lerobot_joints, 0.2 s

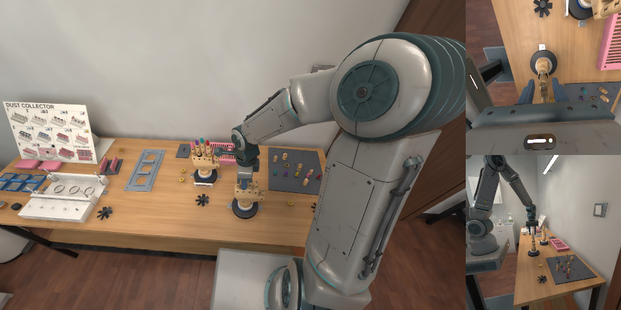R joints 5 17 35 129 -17 38 -50, 392 157 202, 0 -2 -100, 100 2 0, 36. Torso joints 555. Base. Camera 2 158 784, 66 7 -75, 10 -99 0
{"j1.pos": 5.2, "j2.pos": 16.9, "j3.pos": 34.7, "j4.pos": 129.2, "j5.pos": -16.6, "j6.pos": 38.5, "j7.pos": -49.8, "grip.pos": 33, "t1.pos": 555.4, "forward.pos": 0.0, "left.pos": 0.0, "turn_left.pos": 0.0}

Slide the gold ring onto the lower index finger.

{"j1.pos": 9.2, "j2.pos": 13.1, "j3.pos": 36.4, "j4.pos": 125.7, "j5.pos": -12.0, "j6.pos": 44.9, "j7.pos": -56.1, "grip.pos": 33, "t1.pos": 555.3, "forward.pos": 0.0, "left.pos": 0.0, "turn_left.pos": 0.0}
